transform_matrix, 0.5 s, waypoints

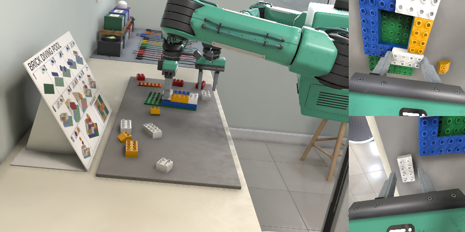R 457 -236 57, 0 0 -100, 97 25 0, 46. L 575 -85 62, 0 0 -100, -16 99 0, 62. Base. Camera 239 1287 523, 20 -91 -37, -96 -25 10
right matrix: -0.254 0.967 -0.001 0.457 0.967 0.254 0.004 -0.236 0.005 0.000 -1.000 0.057; gripper: 0.046
left matrix: -0.987 -0.159 0.004 0.575 -0.159 0.987 0.001 -0.085 -0.004 0.001 -1.000 0.062; gripper: 0.062
base: 0.000 0.000 0.000

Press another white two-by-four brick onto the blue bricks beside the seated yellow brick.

right matrix: -0.254 0.967 -0.002 0.457 0.967 0.254 0.004 -0.236 0.005 0.000 -1.000 0.045
left matrix: -0.987 -0.160 0.003 0.575 -0.160 0.987 0.004 -0.086 -0.004 0.004 -1.000 0.048; gripper: 0.053
